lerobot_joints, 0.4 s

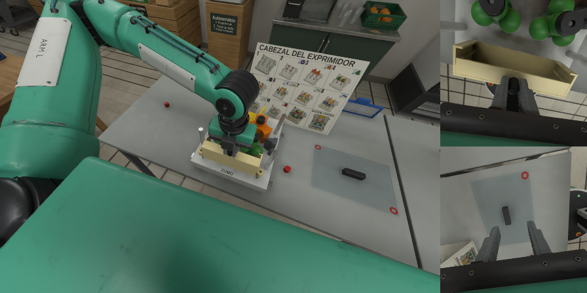R joints 123 80 -109 115 -80 100 -51, 459 -450 1067, 0 0 -100, -100 7 0, 44. L joints 107 29 -101 134 99 -77 103, 358 68 987, 0 0 -100, 0 -100 0, 17. Torso joints 610. Base. Camera 121 21 1387, 51 17 -84, 32 -95 0
{"right_j1.pos": 122.6, "right_j2.pos": 80.4, "right_j3.pos": -108.8, "right_j4.pos": 115.4, "right_j5.pos": -79.6, "right_j6.pos": 99.7, "right_j7.pos": -51.3, "right_grip.pos": 40, "left_j1.pos": 107.3, "left_j2.pos": 29.1, "left_j3.pos": -101.4, "left_j4.pos": 134.3, "left_j5.pos": 98.8, "left_j6.pos": -77.5, "left_j7.pos": 102.5, "left_grip.pos": 16, "t1.pos": 609.7, "forward.pos": 0.0, "left.pos": 0.0, "turn_left.pos": 0.0}

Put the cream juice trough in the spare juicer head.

{"right_j1.pos": 122.6, "right_j2.pos": 80.4, "right_j3.pos": -108.8, "right_j4.pos": 115.3, "right_j5.pos": -79.6, "right_j6.pos": 99.7, "right_j7.pos": -51.3, "right_grip.pos": 40, "left_j1.pos": 106.8, "left_j2.pos": 29.0, "left_j3.pos": -101.9, "left_j4.pos": 134.2, "left_j5.pos": 97.9, "left_j6.pos": -77.2, "left_j7.pos": 102.7, "left_grip.pos": 0, "t1.pos": 609.7, "forward.pos": 0.1, "left.pos": -0.1, "turn_left.pos": 0.0}
